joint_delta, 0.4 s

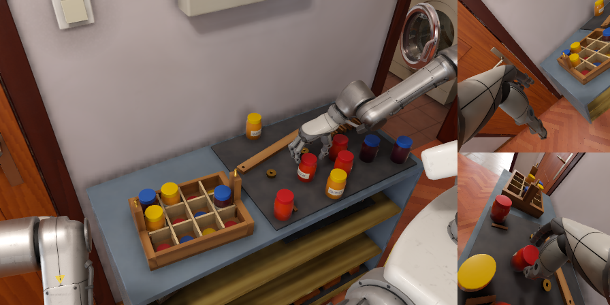R joints 104 83 -123 133 71 -20 23, 533 -233 99, 0 0 -100, 58 82 0, 59, tips 12 13 134, 26 88 135, 7 88 135, -11 43 71. L joints 20 79 14 111 88 -87 7, 548 517 265, 0 0 -100, -94 34 0, 104, tips 9 10 133, 25 -112 135, 7 -113 135, -11 -113 131. Torso joints 635. Base. Camera 18 555 944, 55 -49 -68, -65 -76 2

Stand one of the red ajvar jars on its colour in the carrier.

R486499504498480504512499t500500500m500501500r500500500 B500500500
